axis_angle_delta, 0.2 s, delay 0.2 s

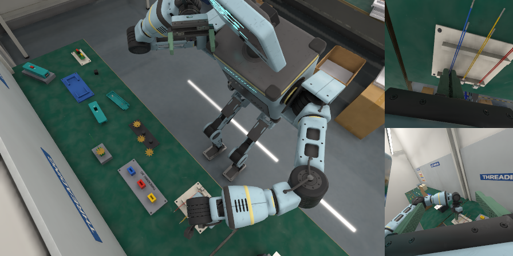R 383 -69 1254, 60 80 -7, 79 -60 -10, 110. L 556 263 832, -35 0 -94, 0 -100 0, 4. Base. Camera 768 334 1702, -38 -37 -85, -75 66 6

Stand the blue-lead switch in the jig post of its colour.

right position: 0.0 0.0 0.0
left position: 1.4 -4.5 2.9; rotation: -0.01 -1.00 -0.01 15.0; gripper: 0.0
base: 0.0 0.0 0.0
